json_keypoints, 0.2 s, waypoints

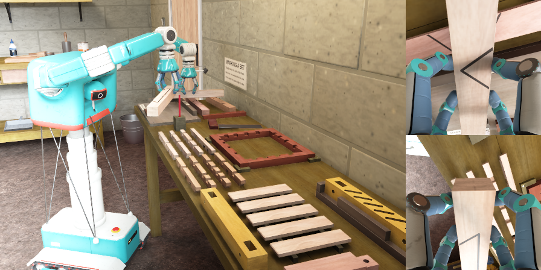R 533 -155 198, 4 -1 -100, 77 -63 4, 51, tips 0 -32 122, 32 0 122, 0 33 123, -32 0 123. L 483 296 98, 0 0 -100, 87 -49 0, 51, tips 0 31 122, 33 0 122, 0 -33 122, -32 0 122. Base. Camera 1033 -1608 508, -23 92 -31, 97 24 -2
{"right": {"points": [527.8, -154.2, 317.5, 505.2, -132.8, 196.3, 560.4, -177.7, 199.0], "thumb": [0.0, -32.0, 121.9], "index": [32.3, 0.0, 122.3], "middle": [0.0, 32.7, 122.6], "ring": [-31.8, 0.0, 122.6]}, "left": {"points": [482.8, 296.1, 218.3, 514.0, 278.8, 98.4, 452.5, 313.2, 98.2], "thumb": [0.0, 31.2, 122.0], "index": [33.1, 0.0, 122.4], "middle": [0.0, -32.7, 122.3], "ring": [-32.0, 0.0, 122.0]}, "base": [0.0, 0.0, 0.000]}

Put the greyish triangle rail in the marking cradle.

{"right": {"points": [526.8, -153.0, 318.8, 510.3, -137.5, 197.6, 554.1, -173.1, 200.2], "thumb": [0.0, -5.9, 110.7], "index": [-6.7, -1.0, 101.3], "middle": [0.0, -8.3, 96.6], "ring": [8.2, -0.5, 97.2]}, "left": {"points": [465.2, 287.1, 220.0, 483.5, 265.6, 100.1, 447.3, 307.8, 99.9], "thumb": [0.0, 3.5, 107.5], "index": [-7.8, 0.0, 98.7], "middle": [0.0, 7.1, 98.7], "ring": [6.9, 0.0, 98.7]}, "base": [-0.1, 0.0, 0.000]}
